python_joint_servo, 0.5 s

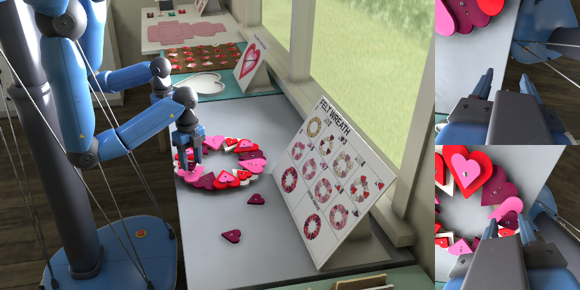R joints -20 -10 123 0 -113 73, 346 -120 64, 0 -1 -100, -80 -60 0, 45. L joints -23 -24 135 0 -110 -61, 260 140 68, 0 0 -100, -99 -11 0, 61. Torso joints 648. Base. Camera 392 -1194 795, 3 85 -53, 100 -7 -4
right.servo_j([-0.349, -0.168, 2.140, -0.007, -1.973, 1.278])
right.gripper.move(0.045)
left.servo_j([-0.396, -0.424, 2.348, 0.003, -1.923, -1.059])
left.gripper.move(0.061)
torso.move(0.648)
base.move(0.000, 0.000, 0.000)

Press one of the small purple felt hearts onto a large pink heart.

right.servo_j([-0.348, -0.172, 2.116, -0.002, -1.945, 1.288])
right.gripper.move(0.044)
